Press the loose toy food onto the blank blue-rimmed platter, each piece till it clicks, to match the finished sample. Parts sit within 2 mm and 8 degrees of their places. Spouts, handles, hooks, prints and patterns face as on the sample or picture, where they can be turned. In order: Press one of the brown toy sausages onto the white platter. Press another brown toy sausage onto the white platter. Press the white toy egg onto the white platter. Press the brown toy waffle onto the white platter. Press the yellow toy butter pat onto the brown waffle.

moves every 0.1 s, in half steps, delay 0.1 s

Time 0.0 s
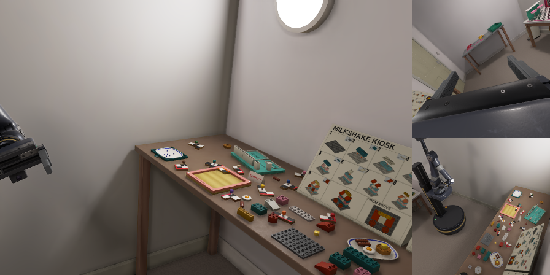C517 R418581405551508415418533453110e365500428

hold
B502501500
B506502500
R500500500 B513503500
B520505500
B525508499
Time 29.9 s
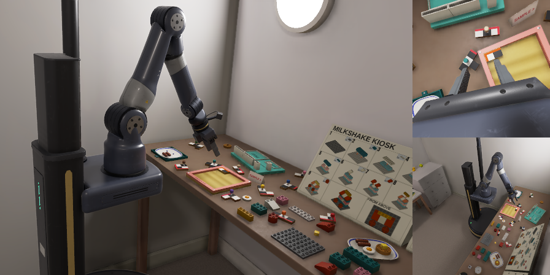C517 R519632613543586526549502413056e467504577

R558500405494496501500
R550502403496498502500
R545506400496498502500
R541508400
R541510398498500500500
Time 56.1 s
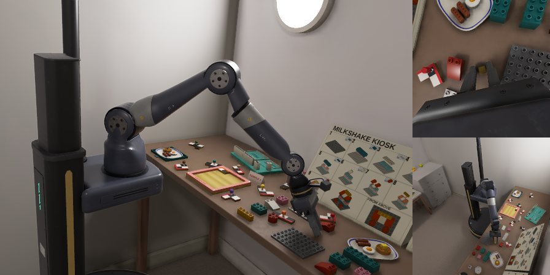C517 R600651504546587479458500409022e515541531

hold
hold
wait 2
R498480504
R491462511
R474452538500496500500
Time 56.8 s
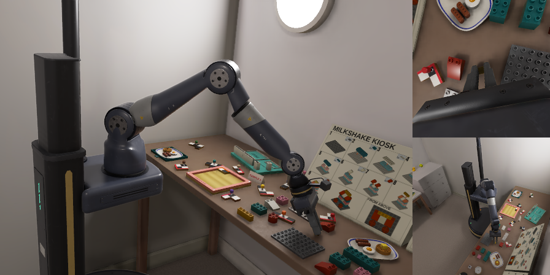C517 R600650504545587479458500409014e514539531

R459450566500492502500
R450456593501492506500
R446466609503492508500
R450474617501490506500
R456480618502488504500
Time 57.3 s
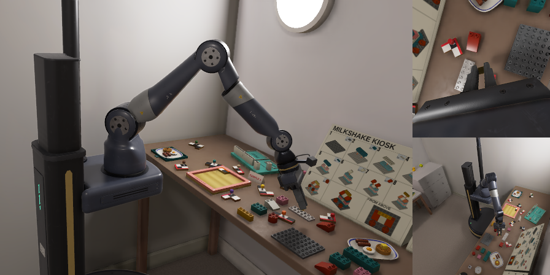C517 R589638524544588483464500407014e505525541

R461484621502488504500
R463486621502486504500
R463488625502486502500
R463490623502488500500
R461492621502488500500
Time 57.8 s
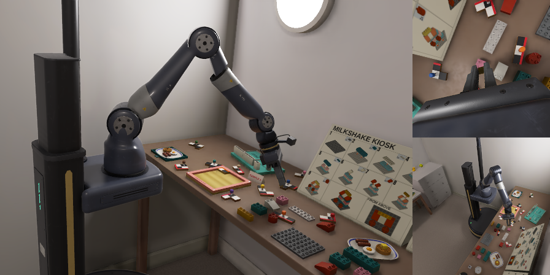C517 R577634557543590488475499403014e497517557

R457492620500486498500
R450494617500486498500
R444492613502486500500
R435494606502486500500
R427496603500486500500
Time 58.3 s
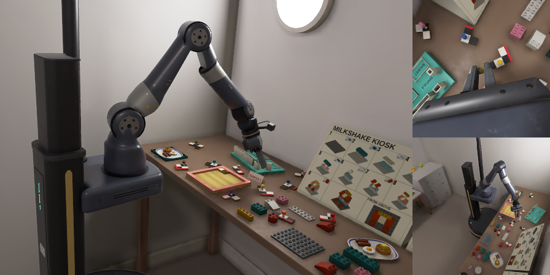C517 R564632590545589494488500401014e489514572

R417498598500486500500
R411498587500486500500
R401498578500484500500
R396500574500482500500
R393502565500482500500
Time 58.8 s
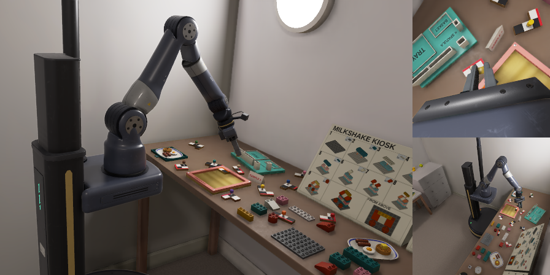C517 R540631616546589500501499400014e476511583

R387502563500480500500
R387504559500480500500
R388504557500478500500
R388506557500476500500
R388506557502474498500
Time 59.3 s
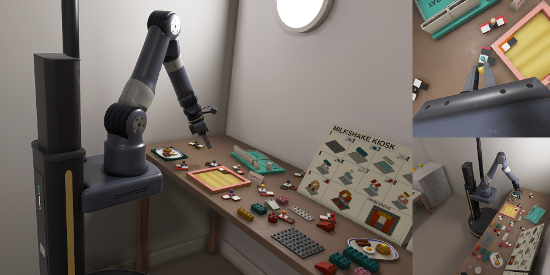C517 R509632633546589508520498402014e461508590

R389508561502474498500
R391510563502474498500
R396512568504476498500
R406514571506478499500
R427516563506482501500
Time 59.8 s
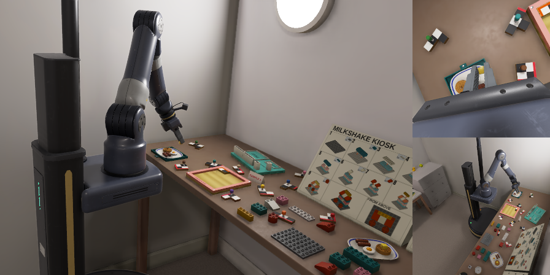C517 R478635650545587520543498410014e446509598

R444516551504484500500
R464518535502490502500
R477520524500494502500
R491520511
R498516502
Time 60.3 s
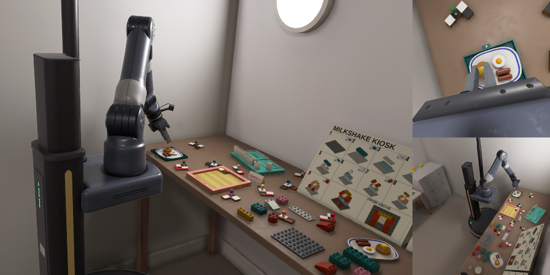C517 R464640662542587527554501416014e439515606

R500508498
hold
hold
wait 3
R504500496
hold
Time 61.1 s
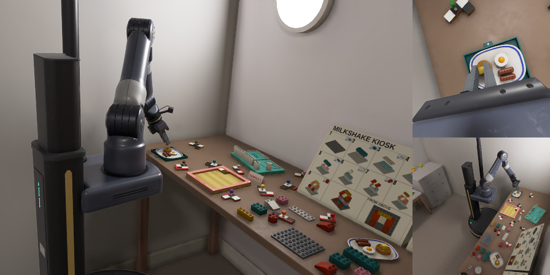C517 R464642662542587527554501416014e439516607

R502498496
hold
hold
R502508498500498500500
R504514500
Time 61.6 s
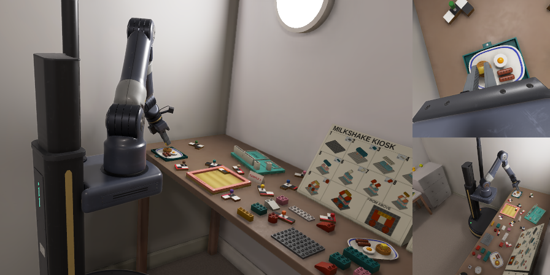C517 R464642662542587527554501416014e439516607

R504514500
R502510500
R500508498
R500508498
R500508498
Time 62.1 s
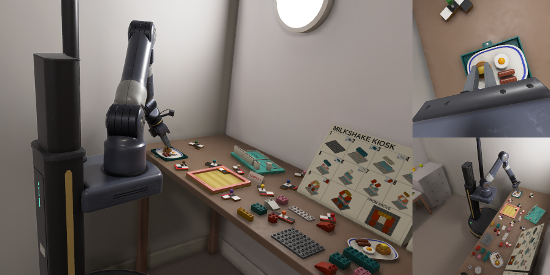C517 R465646662541587527555500416014e440519610

R500508498
R500508498
R500512498
hold
R500512498500500500500
hold
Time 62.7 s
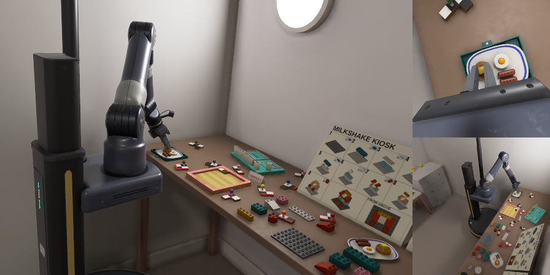C517 R465647662542587528555500416014e440519611

hold
R500506498
R500502498500500500510
R500502498500500500508
hold
hold
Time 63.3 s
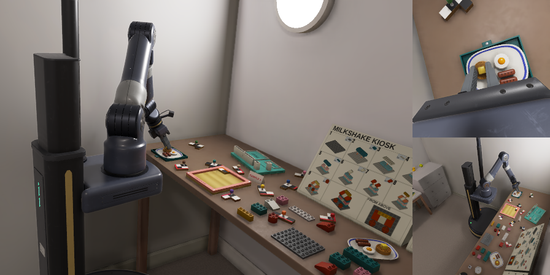C517 R465647662542586528555500416023e440519611

hold
hold
R500484498
R498466496500500500526
R493446493
R485434488500500500540
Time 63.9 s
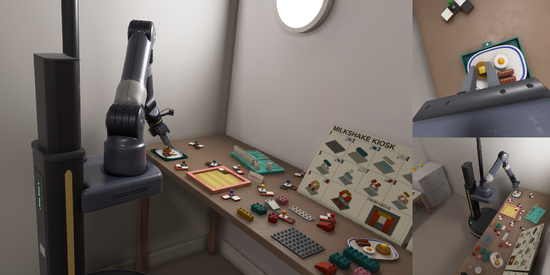C517 R465644662542586528555500416026e440517608

R478428484500500500540
R476434481500500500540
R478448484500500502537
R485466488
R493482493
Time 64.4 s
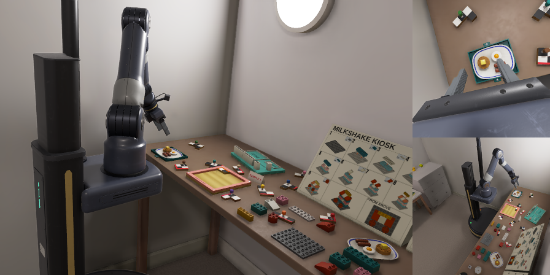C517 R459627658541587528555501416071e437507593

hold
hold
R502500498
hold
hold
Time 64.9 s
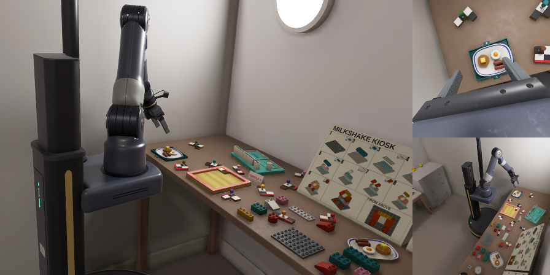C517 R458624658541587528555501416090e437506591

hold
hold
hold
hold
hold
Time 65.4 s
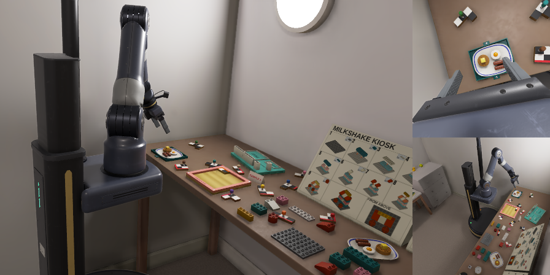C517 R458624658541587528555501416090e437506591

done
